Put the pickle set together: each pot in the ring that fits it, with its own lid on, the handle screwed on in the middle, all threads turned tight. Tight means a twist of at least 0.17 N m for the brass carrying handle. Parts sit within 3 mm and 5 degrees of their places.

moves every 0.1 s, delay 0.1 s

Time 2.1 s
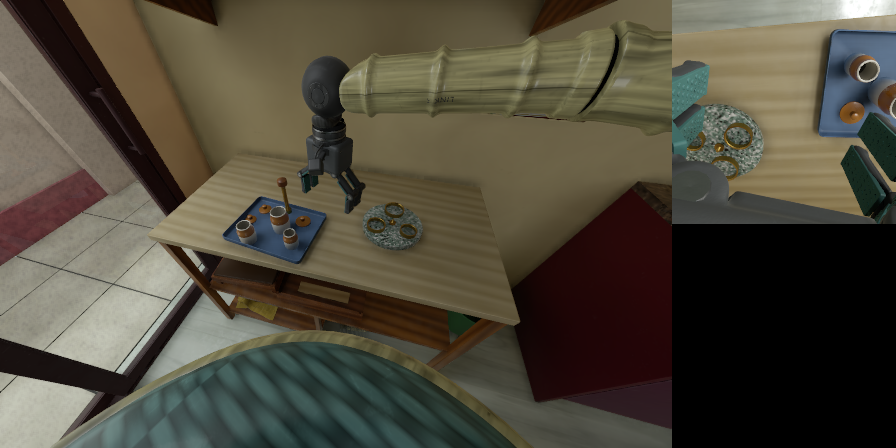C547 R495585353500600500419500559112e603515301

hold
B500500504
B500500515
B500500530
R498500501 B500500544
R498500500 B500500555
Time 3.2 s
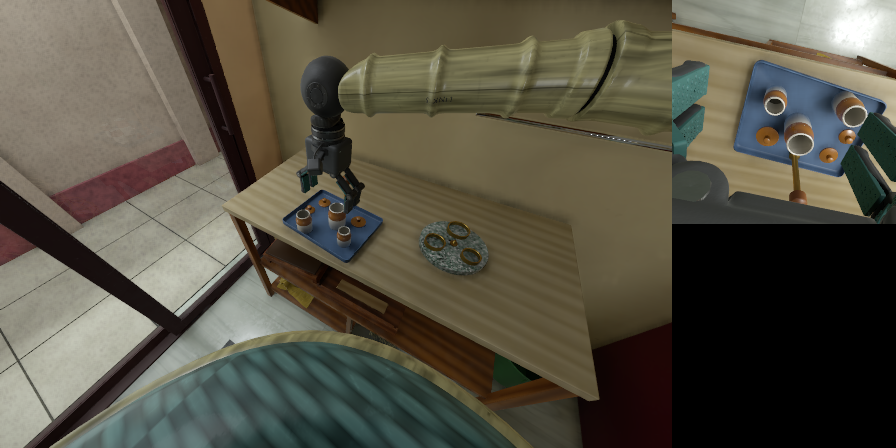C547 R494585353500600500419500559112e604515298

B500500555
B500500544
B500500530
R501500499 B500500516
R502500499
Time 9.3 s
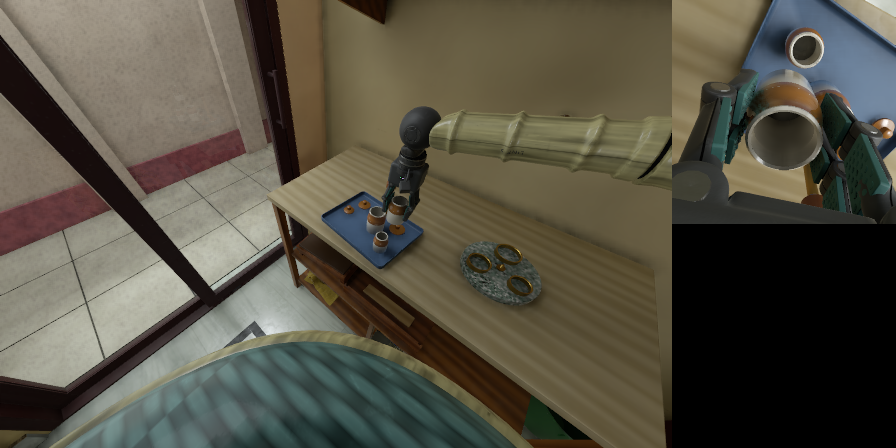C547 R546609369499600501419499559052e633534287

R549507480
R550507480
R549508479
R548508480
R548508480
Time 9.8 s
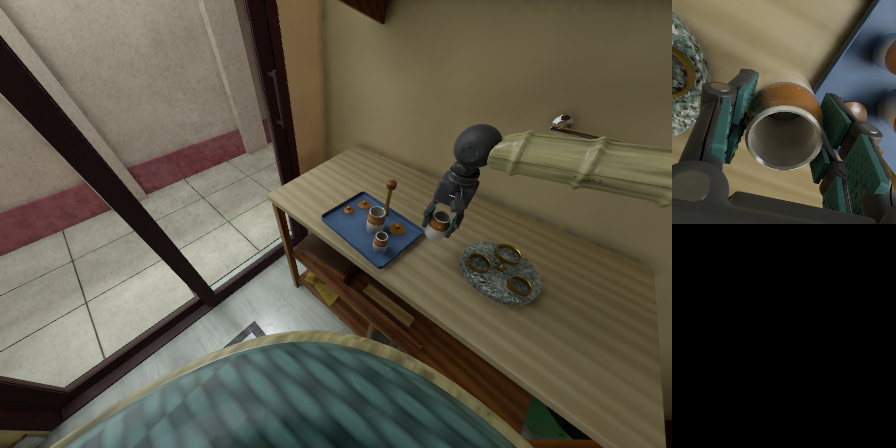C547 R577614357499600501419499559052e654538263

R548509480
R548512480
R541514483
R532515487
R520514492
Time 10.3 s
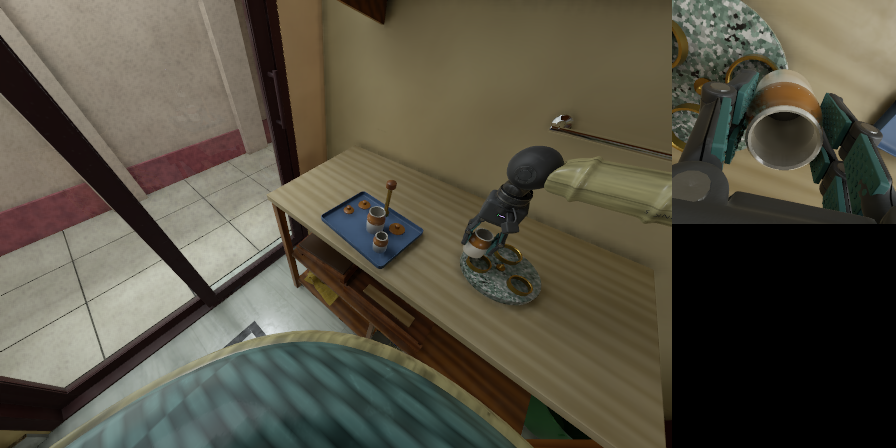C547 R600620347499600501419499559052e663543246

R510512495
R504506498
hold
hold
hold
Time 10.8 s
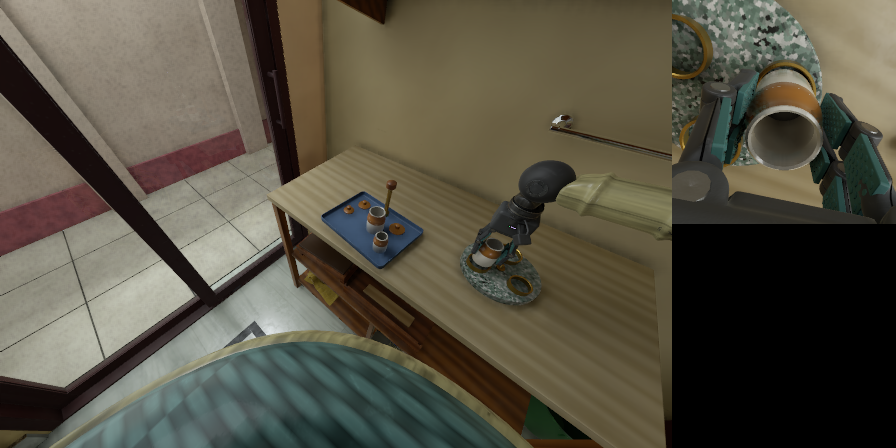C547 R606625344500600500419500559052e665545242

R499500501
hold
hold
R498499501
hold
hold
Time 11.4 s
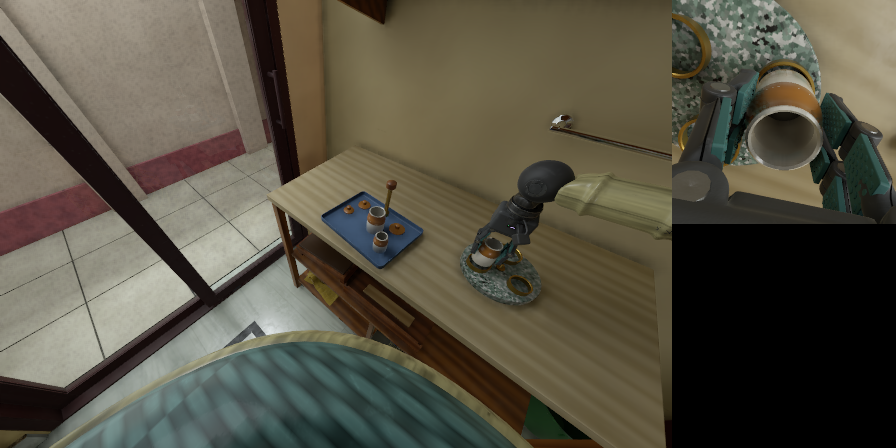C547 R606625345500600500419500559052e665545243

hold
R501505500
R502510500
R501512500e502510501
R500511500
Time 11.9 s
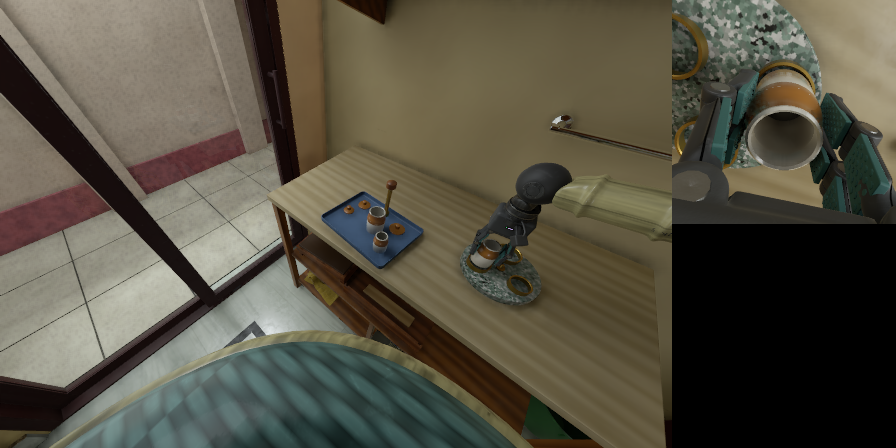C547 R606628345500600500419500559052e665546243

R500510499
R500507500
hold
hold
hold
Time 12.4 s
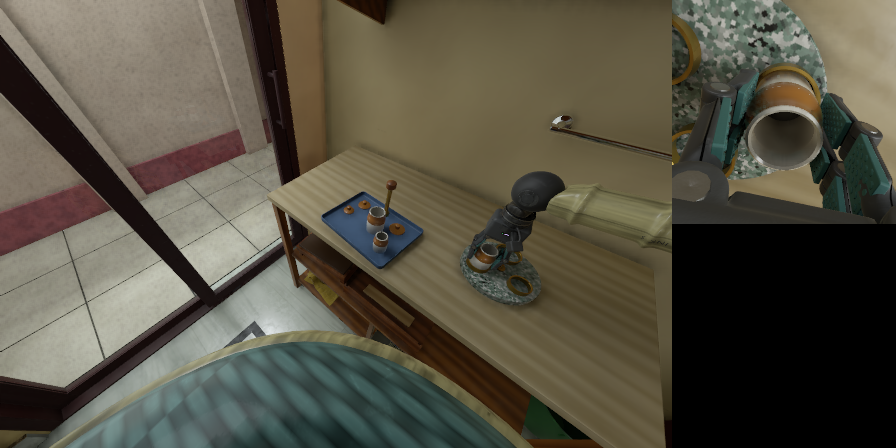C547 R606632345500600500419500559052e666549243

R500501500500500500518
hold
hold
R499500500
R499495500
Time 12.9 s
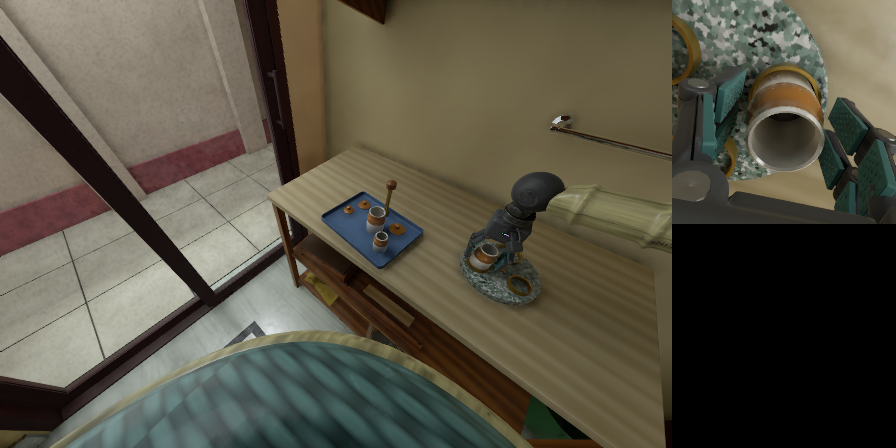C547 R606632345500600500419500559070e666549243

R499487500
R499475500
R498464501
R492458505500500500514
R483456509
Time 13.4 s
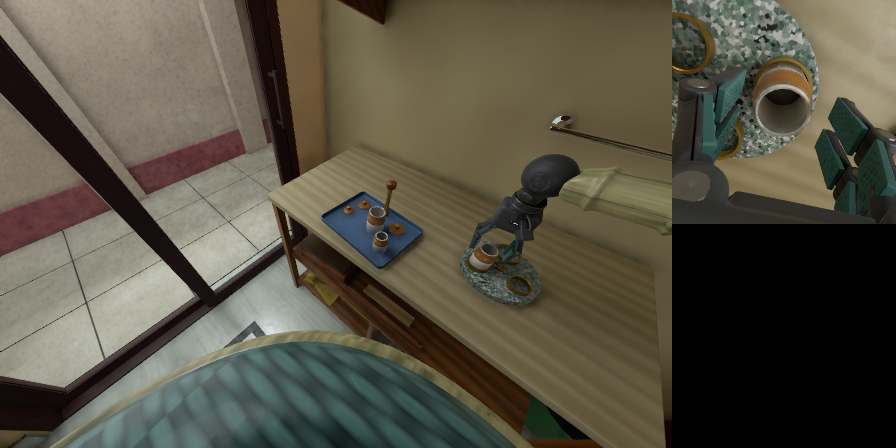C547 R606620345500600501419499559071e665544242

R473463515
R464474520e482486531
R458486524e479490538
R455497526e477494542
R454503526e475497543
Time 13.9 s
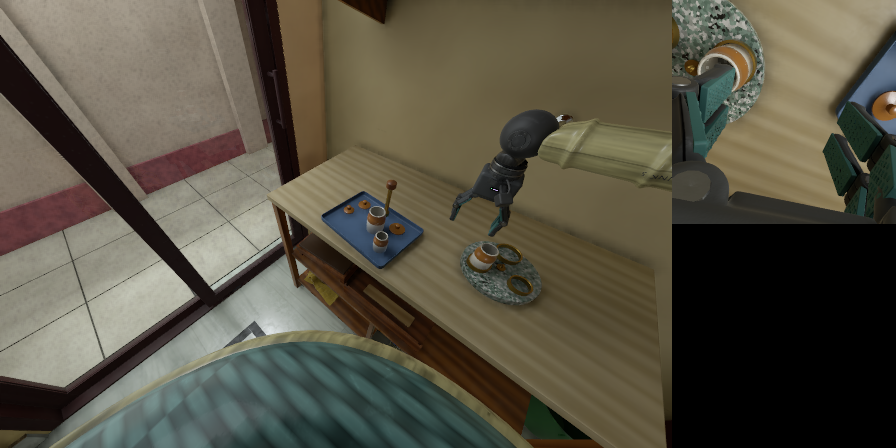C547 R588605355500600500419500559084e656534255

R454507526500500500500e474500542
R454509526e473502541
R454509526
R454509525
R454510525
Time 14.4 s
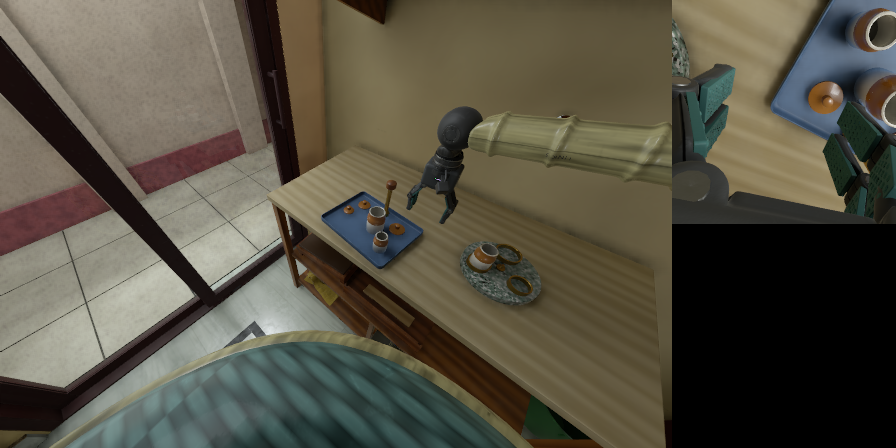C547 R562609370500600499419500559084e641534278

R455511525
R456512525
R460513523
R466515519
R477515513
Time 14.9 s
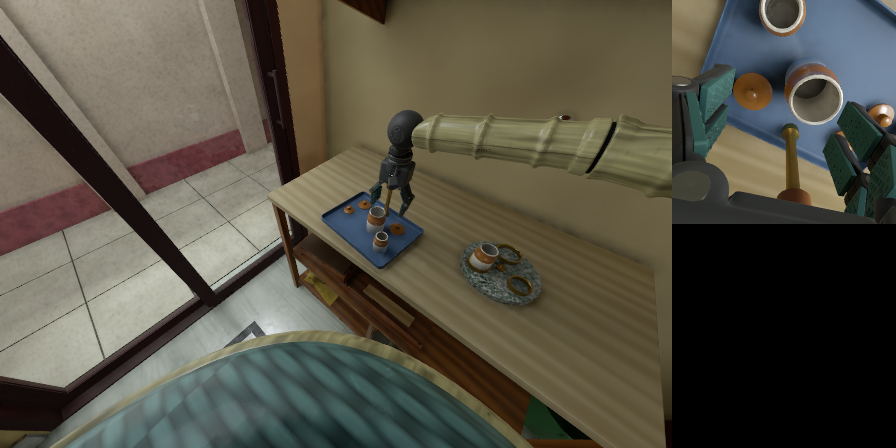C547 R539616383500600499419501559084e623537298

R487513507
R495509503
hold
R500501500
hold
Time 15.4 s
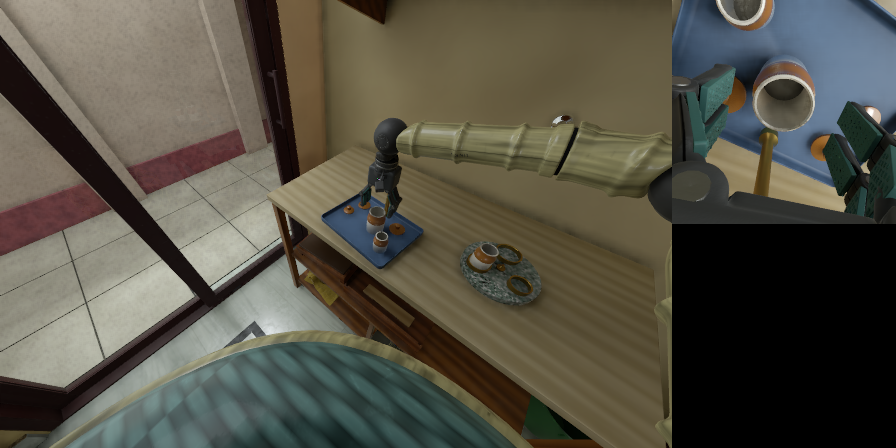C547 R533621386500600500419500559084e617541304

hold
hold
R501500499
R502499498
hold
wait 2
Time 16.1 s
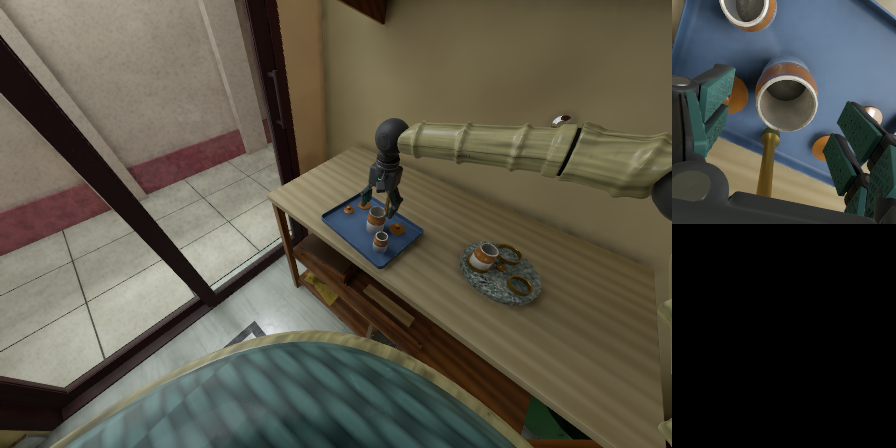C547 R534621386500600500419500559084e618540303

R499507501
R499514501
R499520501
R499523501
R499522501
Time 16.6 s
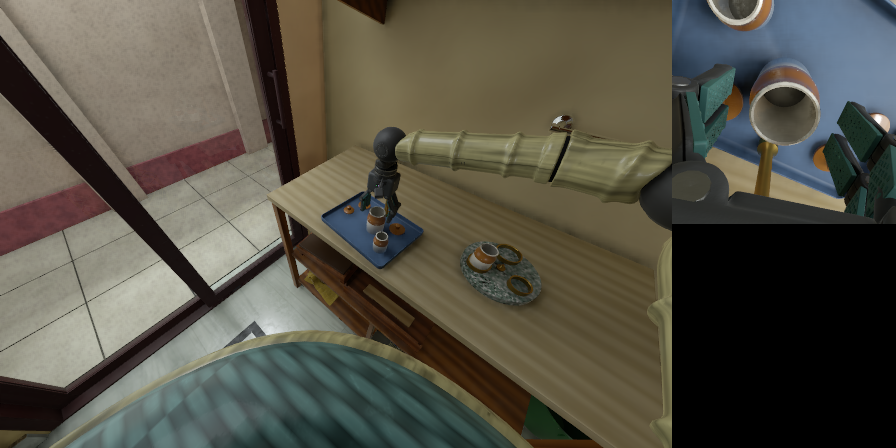C547 R533629386500600500419500559084e617545305

R499518500
R499512500
R500508499
R500505500
hold
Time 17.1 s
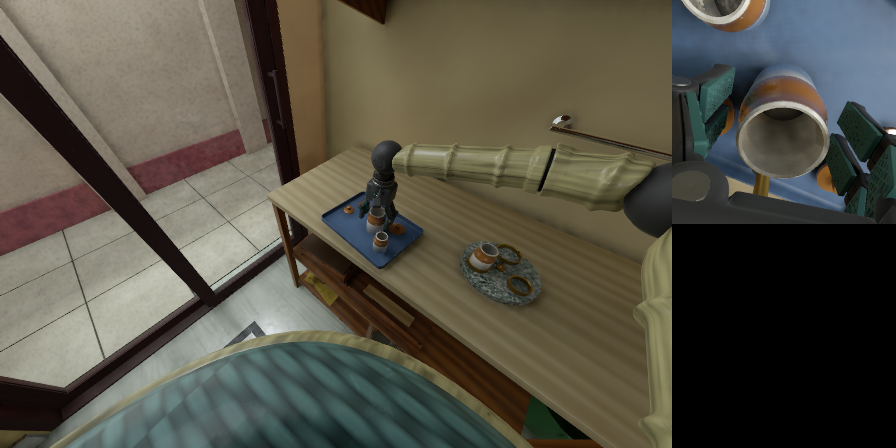C547 R533635386500600500419500559084e617548306

hold
R499499499500500500460
R500499499500500500460
R500500500500500500460
R500500500500500500460
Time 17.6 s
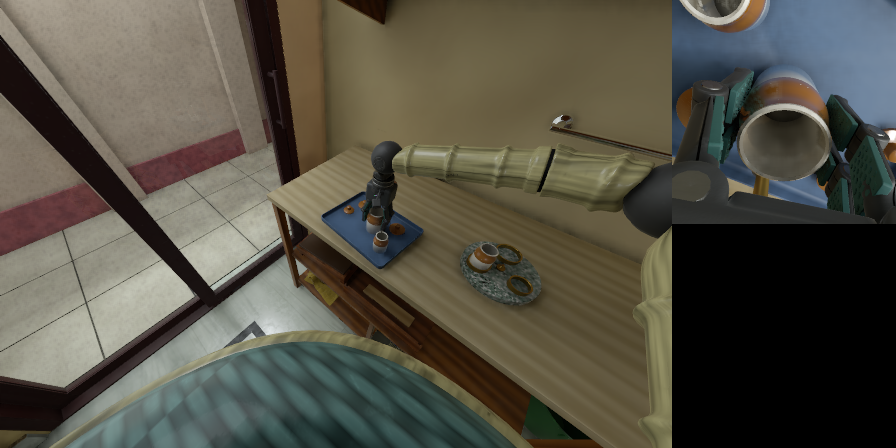C547 R533635386500600500419500559060e617548306

R499500500500500500490
R500500500500500500490
R500500500500500500490
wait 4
R500492500
R502483499
R511474496
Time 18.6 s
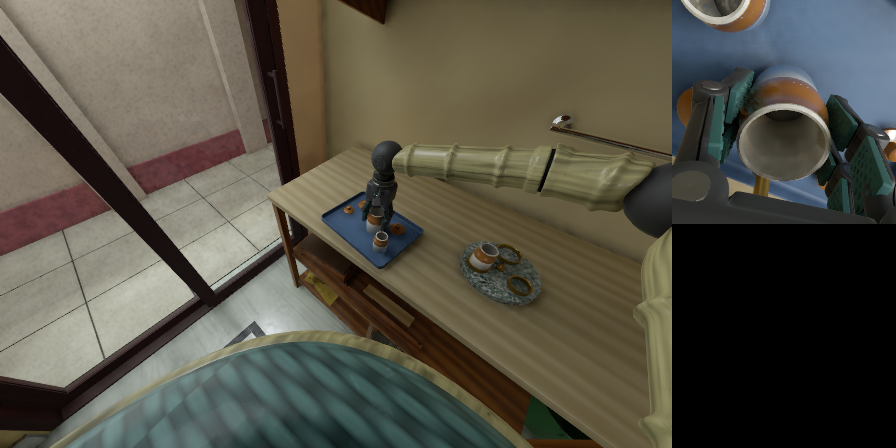C547 R533633386500600500419500559060e617546305

R522469493
R534471489
R542477486
R545482485
R546485484
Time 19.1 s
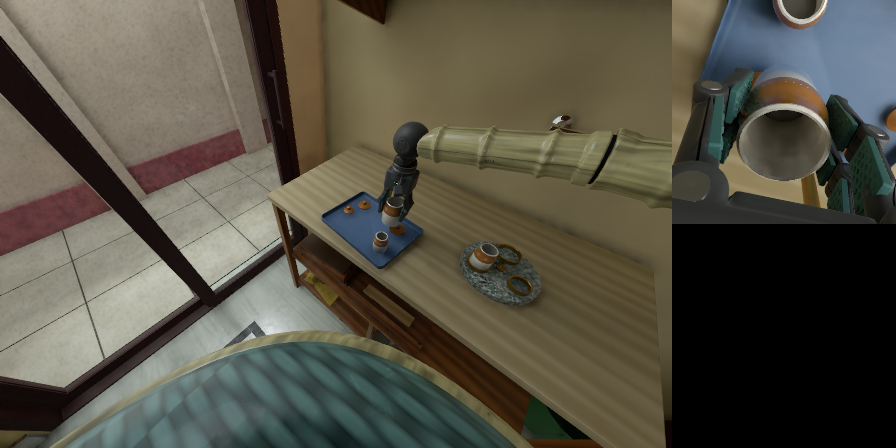C547 R547620382500600501419499559060e628540295

R547486484
R548487484
R548488483
R548489483
R547489484
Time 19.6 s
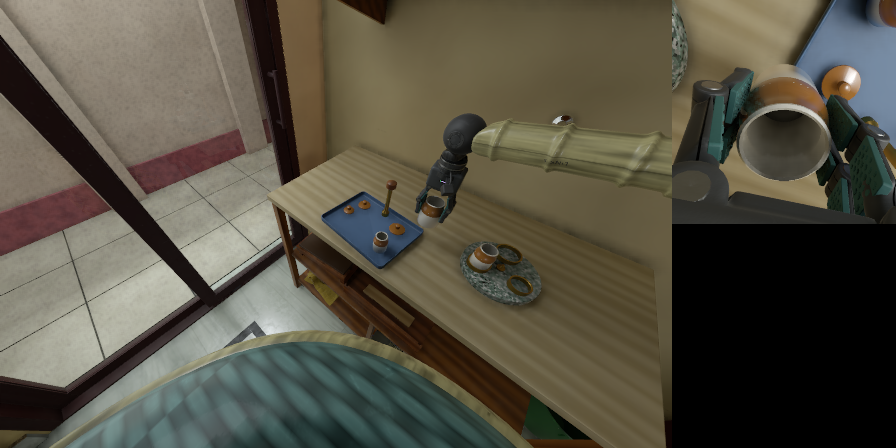C547 R576612372500600500419499559060e647537273

R547488485
R547488484
R547488484e519502467
R547489484e518504468
R547492485
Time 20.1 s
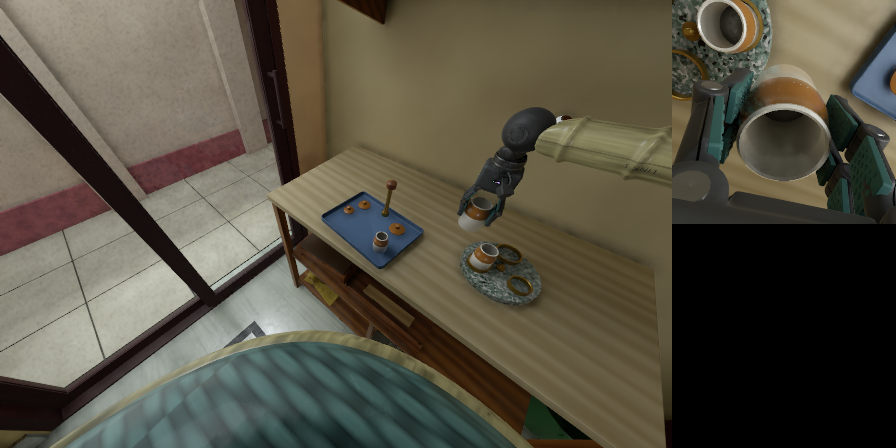C547 R600606363500600500419499559060e656537257

R547497485
R546505484
R541518486
R534529489
R522534493
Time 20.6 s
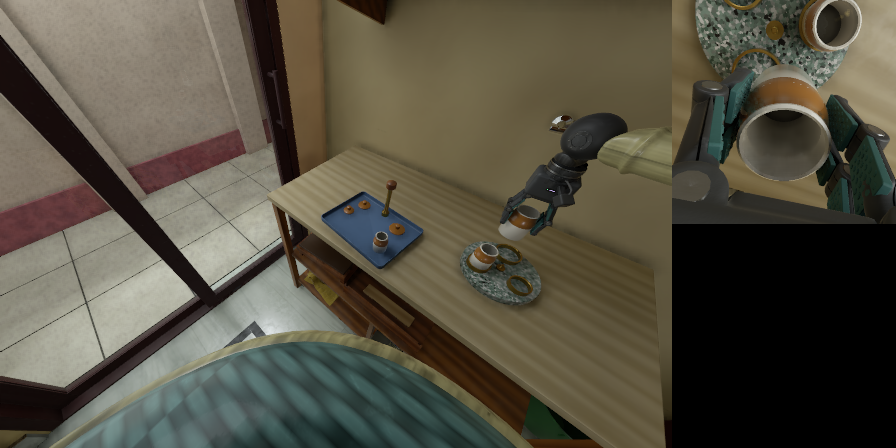C547 R626608355499600500419499559060e664541242

R511532496
R504524498
R500515499
R499507500
hold
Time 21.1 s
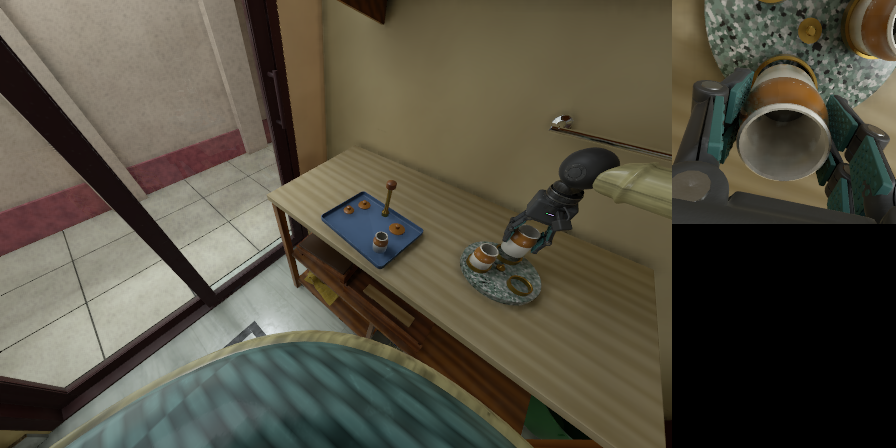C547 R633624352500600500419500559060e667548239

hold
hold
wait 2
R498499501
hold
hold
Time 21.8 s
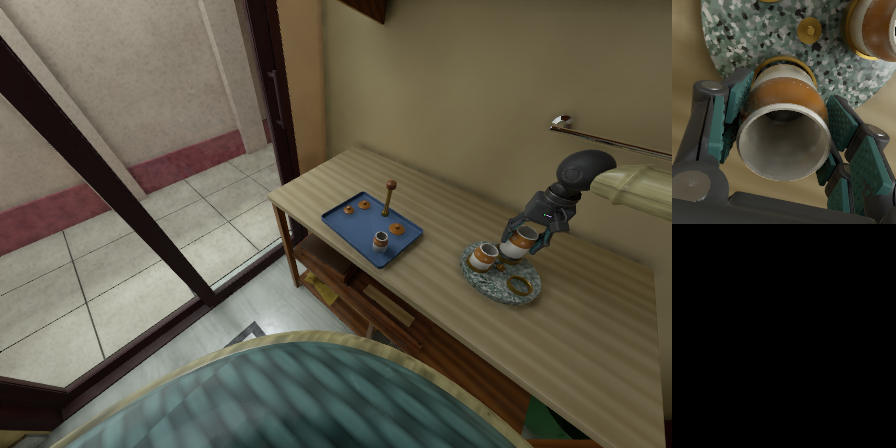C547 R632624353500600500419500559060e667548239

hold
R501504499
R501509499
R501511500
R500510500
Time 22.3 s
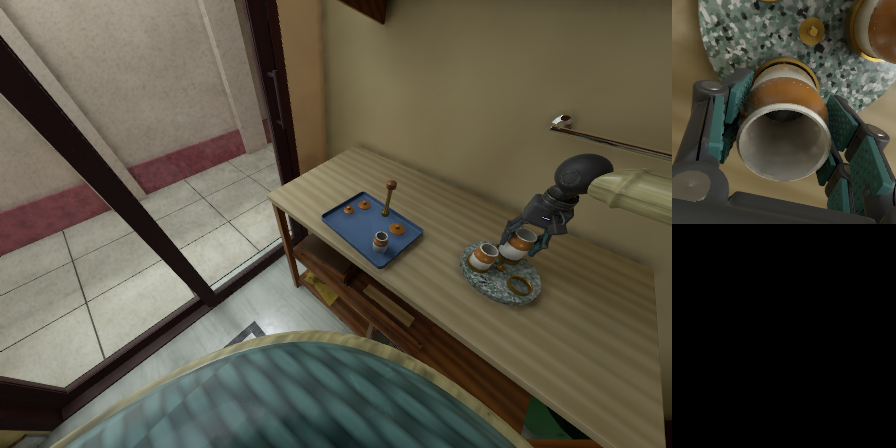C547 R633628353500600500419500559060e667549239

R499509500
R499507500
R500503500
hold
hold
hold
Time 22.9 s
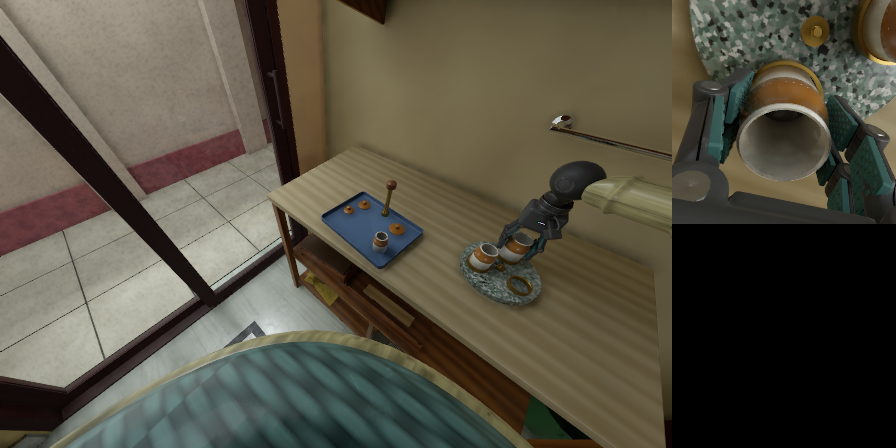C547 R633631353500600500419500559060e667550240

hold
hold
R500501500
hold
hold
R500501500500500500519
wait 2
R499500500
R499495500e501502498
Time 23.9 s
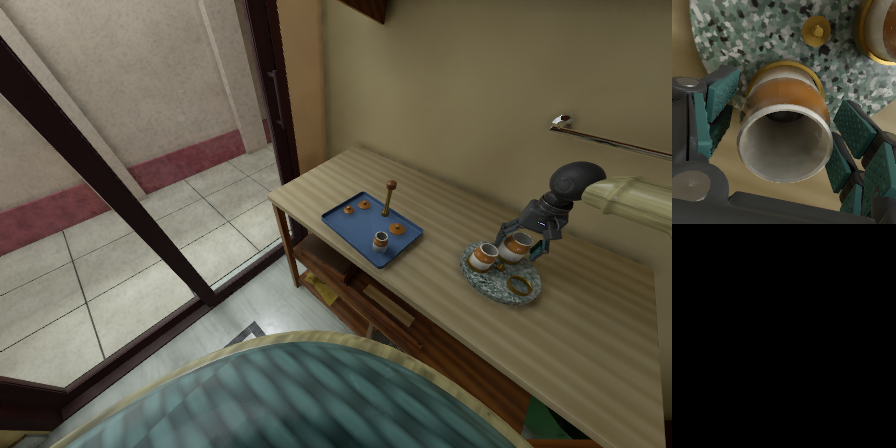C547 R633631353500600500419500559079e667551240

R499486500
R499474500
R497462500
R490457498500500500491
R479459496
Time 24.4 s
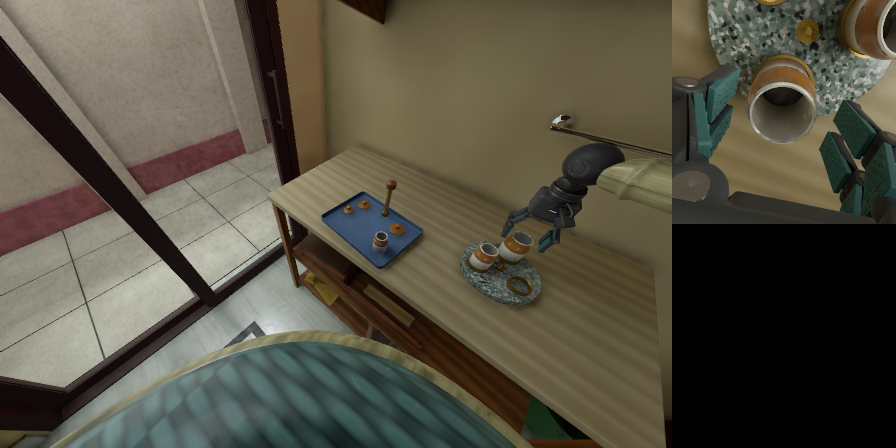C547 R632618352500600500419500559079e667547238

R466470493
R455486491
R449499492
R447505496e492496519
R446507500e490498525
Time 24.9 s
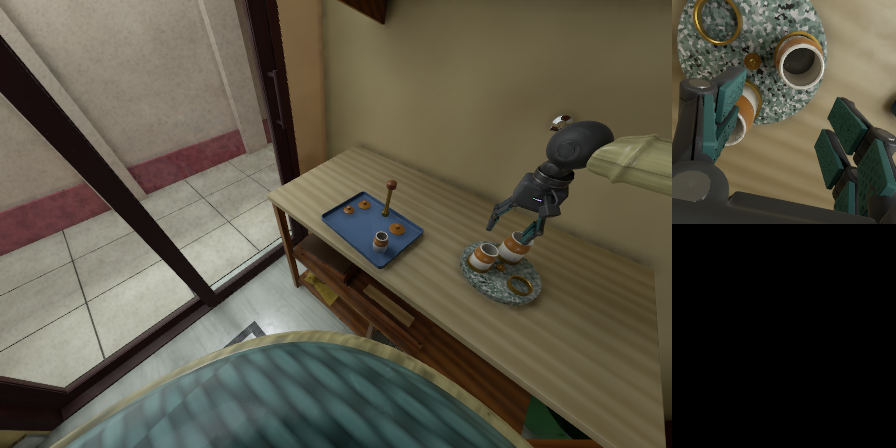C547 R610608349500600501419500559070e664538241

R446508504e487498530
R446508508e484497534
R447508510e482497536
R447508511e479498538
R447508513e477499539
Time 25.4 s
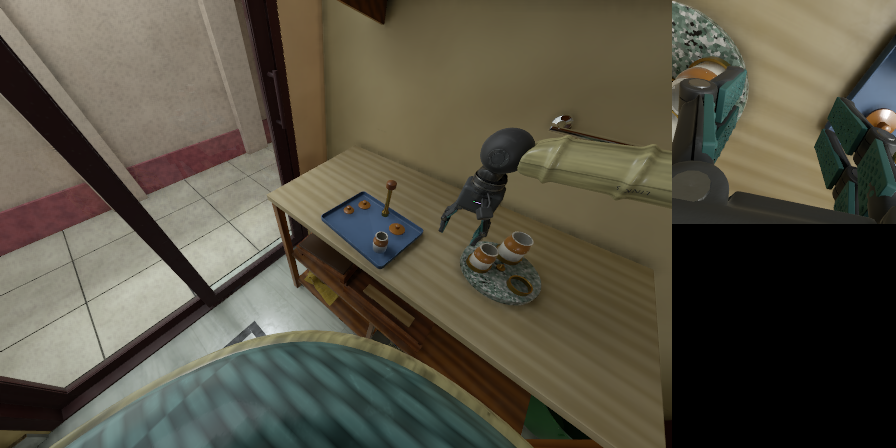C547 R577613353500600500419500559070e653536262

R447508514
R448508514
R449509513
R449510513
R452512513
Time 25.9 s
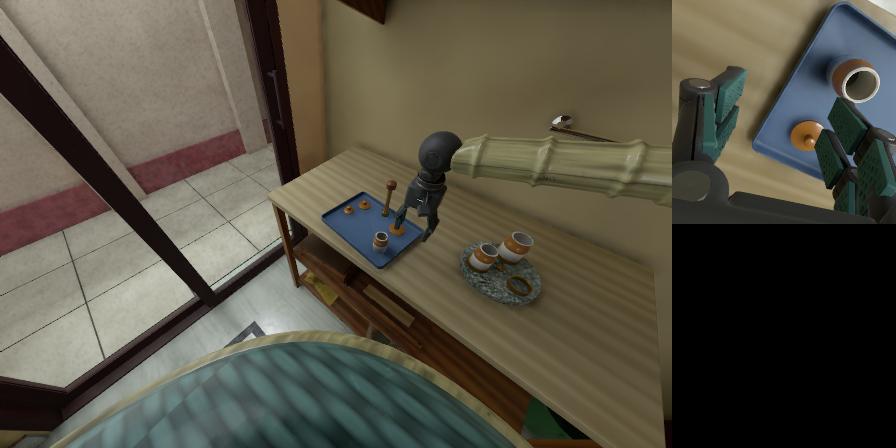C547 R551617360500600500419500559070e641535280

R459515511
R472515507
R485513503
R494509501
R498504500
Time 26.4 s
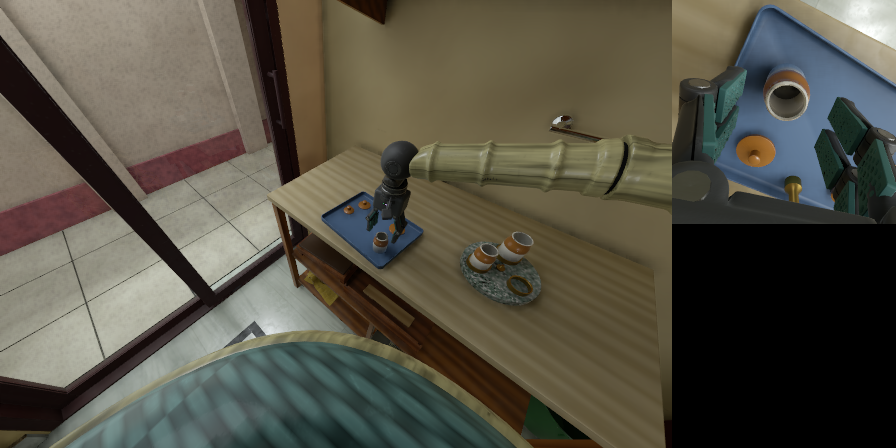C547 R535625364500600500419500559070e628538294

hold
hold
hold
hold
R500506500
R500512500
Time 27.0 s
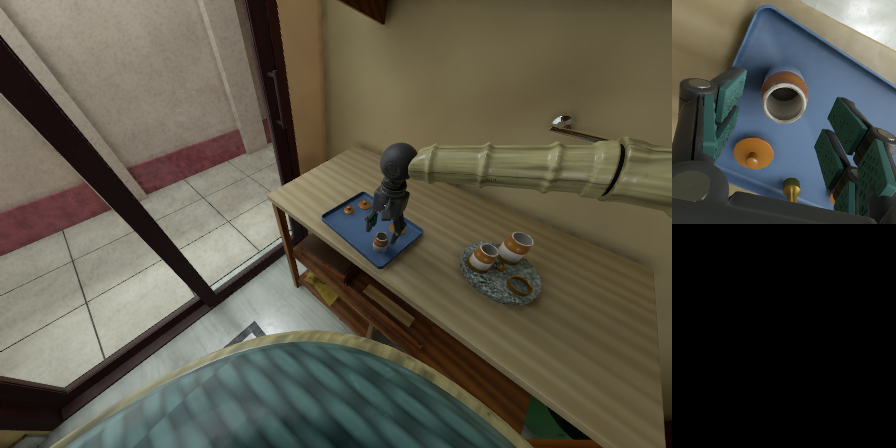C547 R535626364500600500419500559070e628539294

R500519501
R500522501
R500520500
R500514500
R500511499
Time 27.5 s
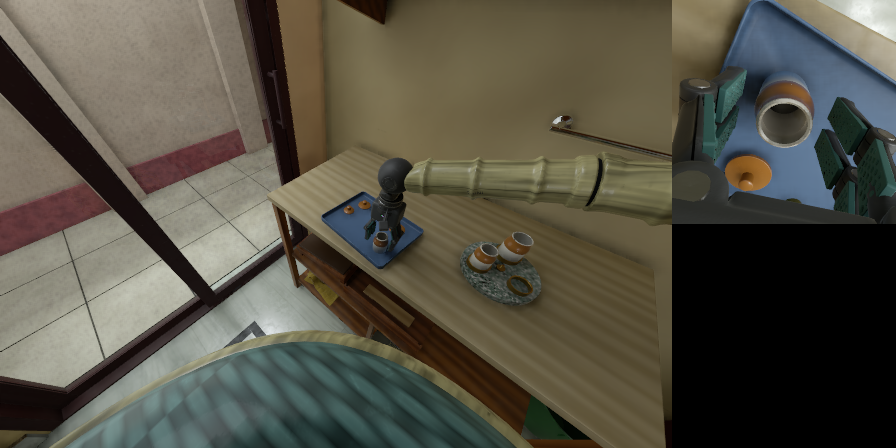C547 R535636364500600500419500559070e628543296

R500509499
R500505500
hold
hold
R499499500500500500460
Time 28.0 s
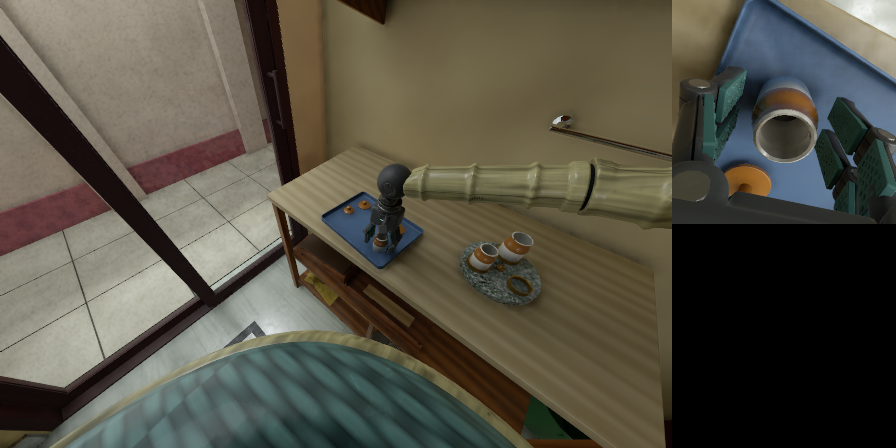C547 R535639364500600500419500559070e628545297

R499499500500500500460
R500500500500500500460
R500500500500500500460
R500500500500500500490
R500500500500500500490
R500500500500500500490
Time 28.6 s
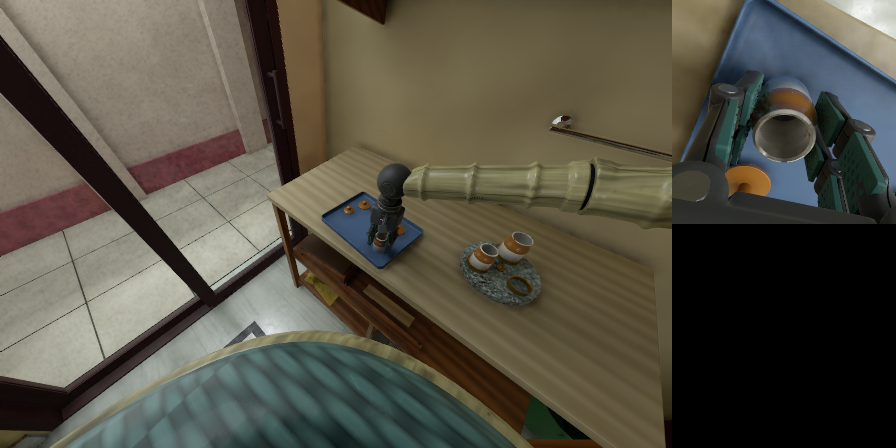C547 R535639364500600500419500559045e627545297

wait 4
R500491500
R502481499
R512473495e510489487
R524470490
R536472485
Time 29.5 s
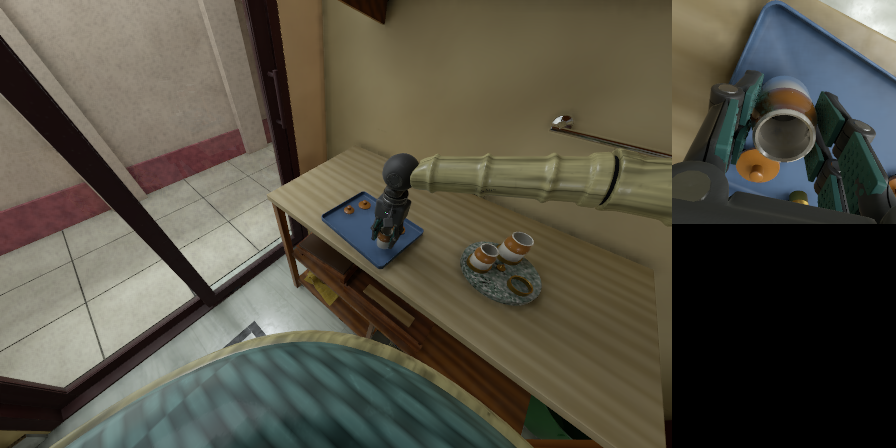C547 R538630363500600500419500559045e630542294

R542476482
R545481481
R548485480
R549487480
R549487480
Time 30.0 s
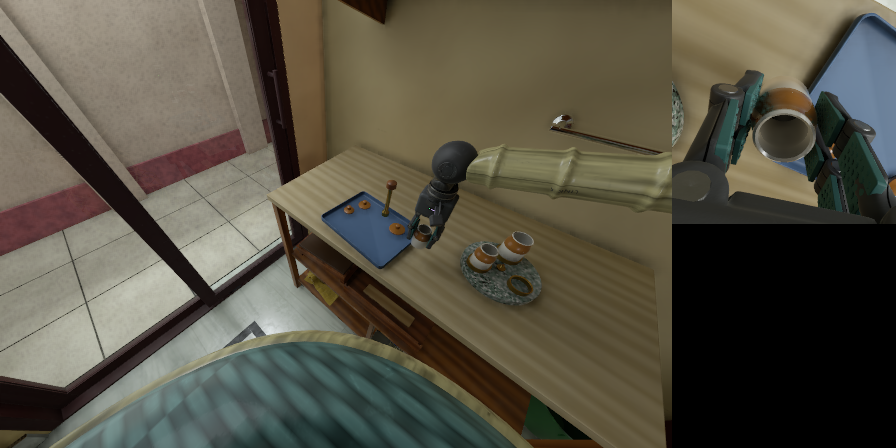C547 R563618352499600501419499559045e646536273

R548487480
R549487480e524502456
R549487480e522503456
R549488480e519502456
R548488480e516502457
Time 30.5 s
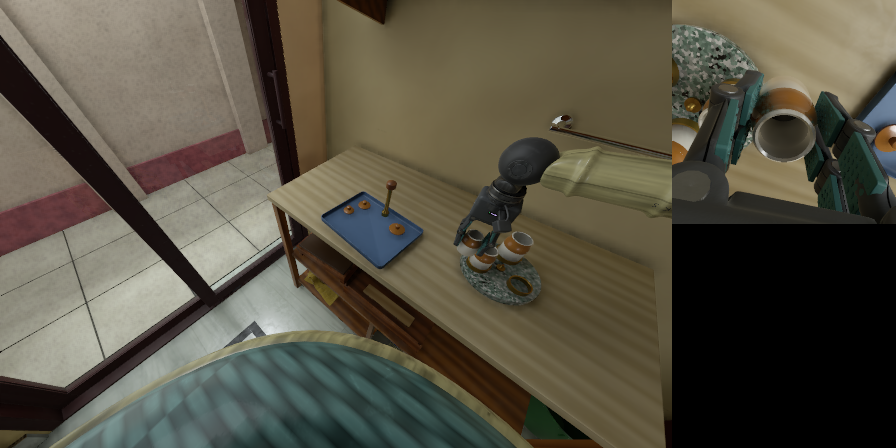C547 R590612341499600500419499559045e660536248

R548489480e514504458
R549494480
R548502481
R543515483
R536527485
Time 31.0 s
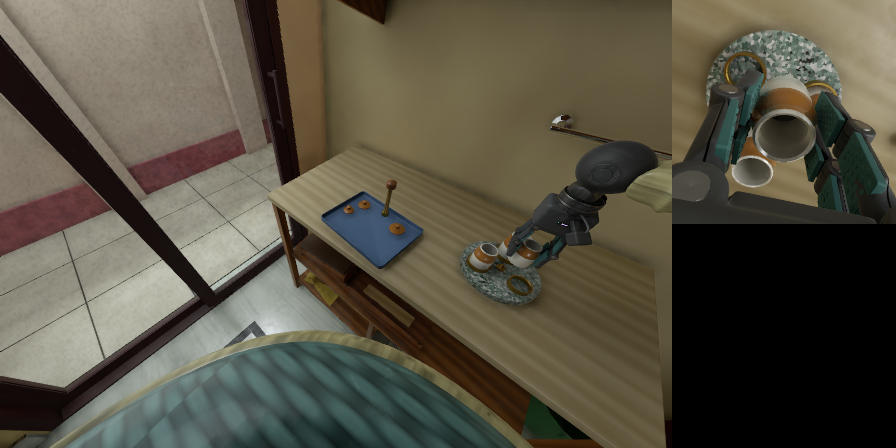C547 R619611329499600500419499559045e669541221

R525534490
R513535494
R504527498
R501517500e502509501
R500507500e501506501
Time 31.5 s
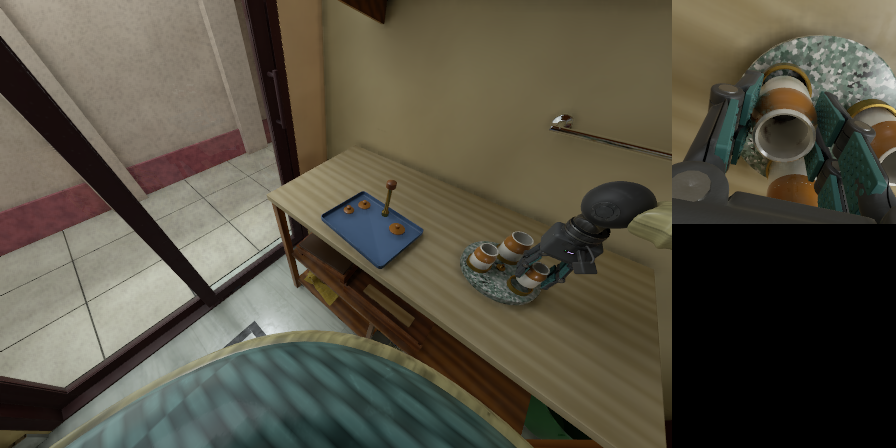C547 R626626326500600500419500559045e672547216

R499501500e501503499
hold
hold
R499505501
R498510501
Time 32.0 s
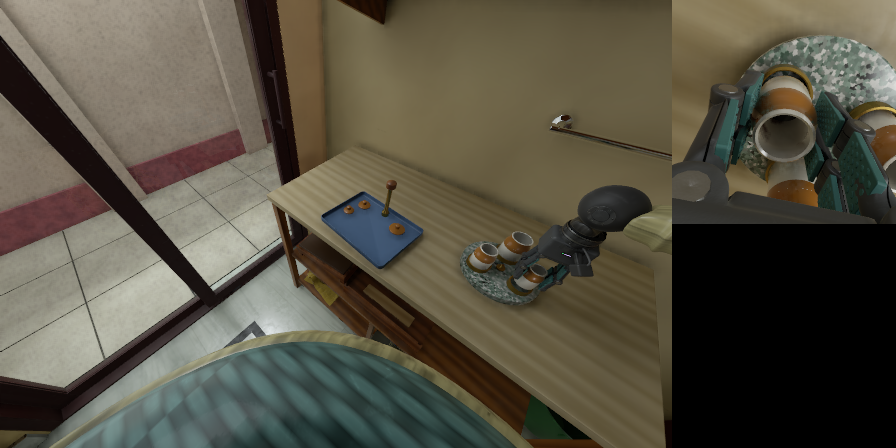C547 R626627326500600500419500559045e672549217

R499512501
R499511500
R499509500
R499507501
R500504501
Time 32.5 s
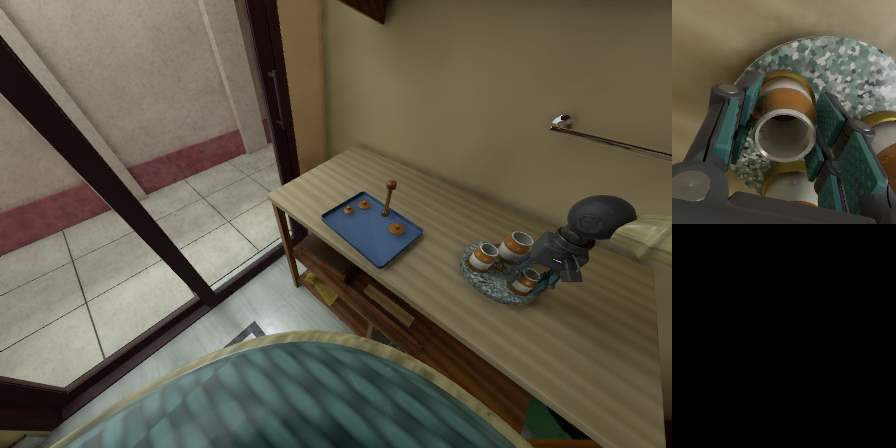C547 R626634326500600500419500559045e672551218

hold
hold
R499502500500500500518
hold
hold
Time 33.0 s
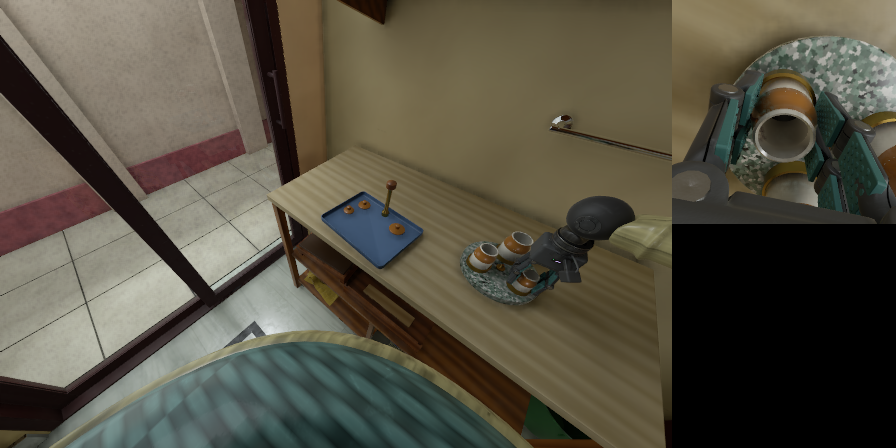C547 R626634326500600500419500559059e672552218

hold
R500494500
R500486500
R499476500
R498465501
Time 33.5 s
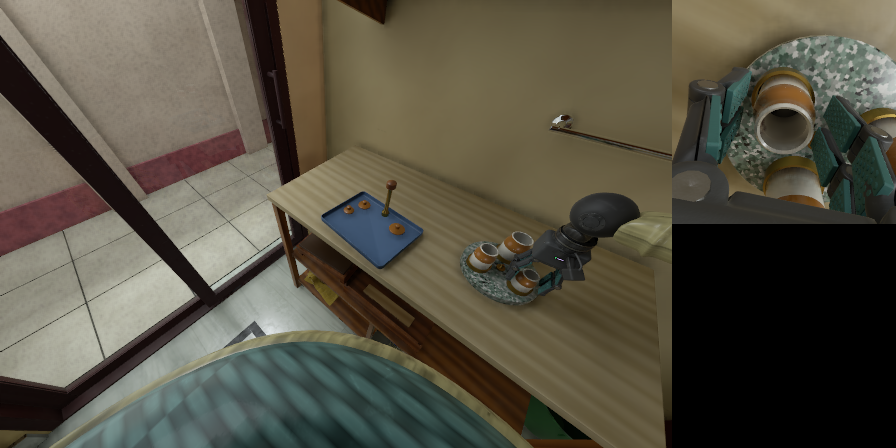C547 R626630326500600500419500559063e672550218

R493459506500500500475
R484457513e494482513
R474465520e491483526
R466478527e489485536
R461491531
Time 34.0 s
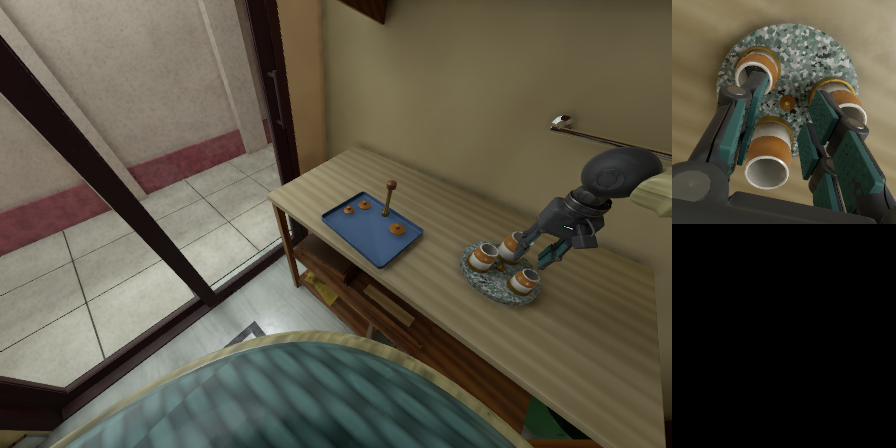C547 R615609335500600500419500559038e668539227

R459502532
R460509531
R460512531
R459513532
R459513532e480506546
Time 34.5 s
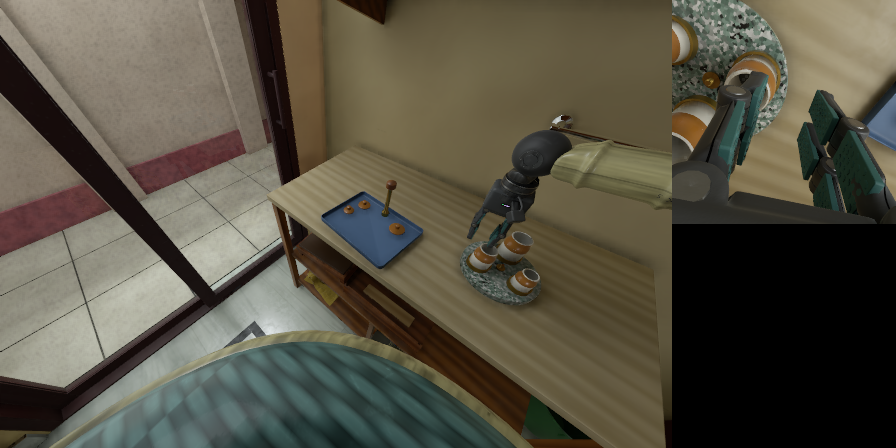C547 R593614352500600499419500559038e658537253

R459513531
R460513531
R460512531
R460513531
R461515531
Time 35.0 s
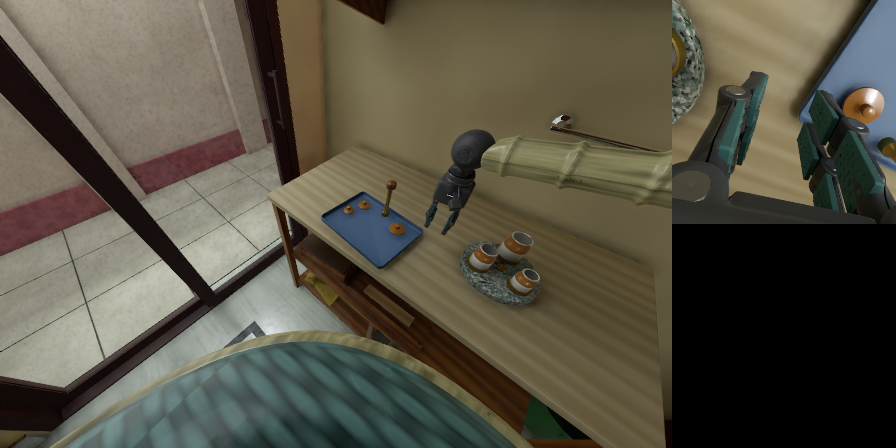C547 R571621369500600499419500559038e644540277

R461516530
R465517527
R470518523
R480517516
R490515508
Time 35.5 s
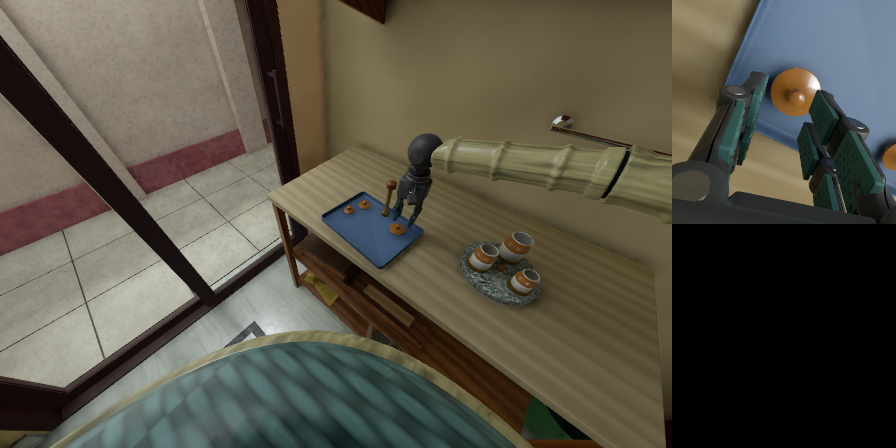C547 R554630383500600499419500559038e630546295

R497509503
R499503501
hold
hold
R500500499
hold
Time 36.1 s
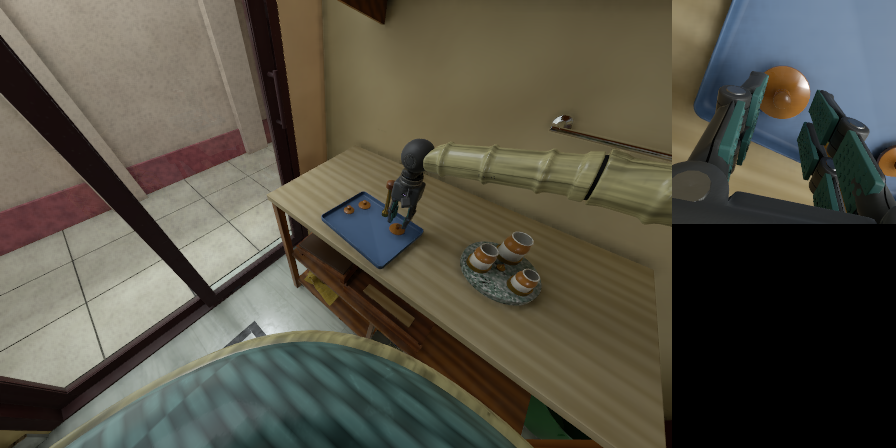C547 R553633384500600500419500559038e629547296

R501500499
hold
hold
hold
R500505500500500500487
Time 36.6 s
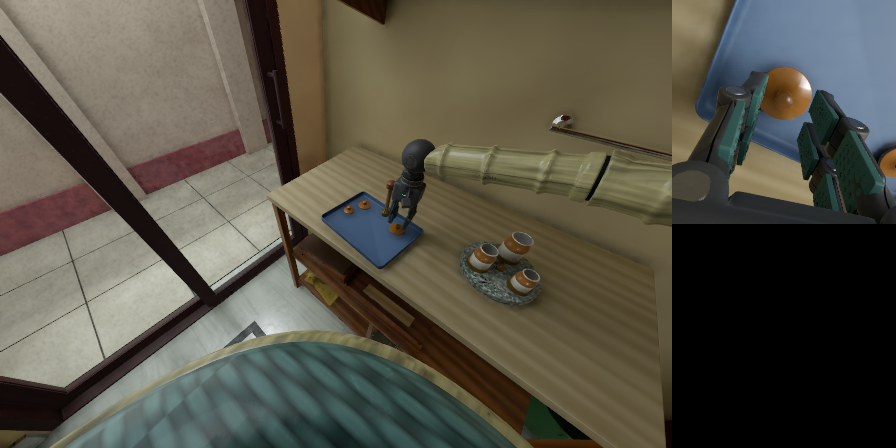C547 R553633384500600500419500559038e630547296

R500511501
R500514501
R499513500
R498511500
R499508500
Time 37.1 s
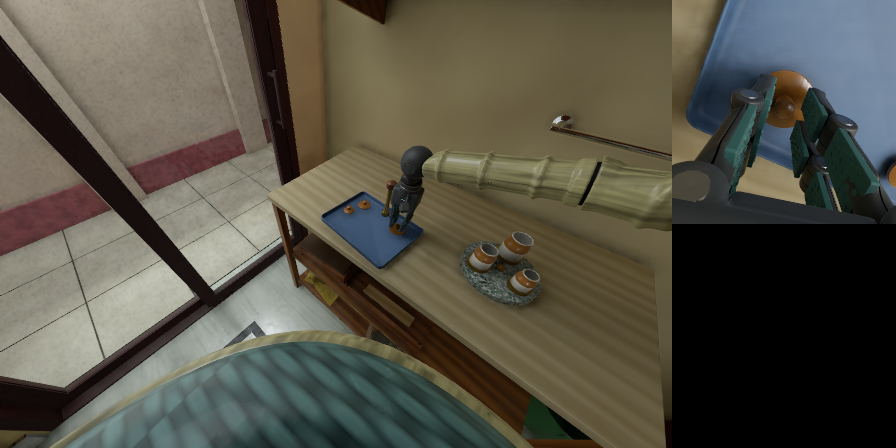C547 R553638384500600500419500559025e629550296

R500504500
hold
R500500500500500500475
hold
hold
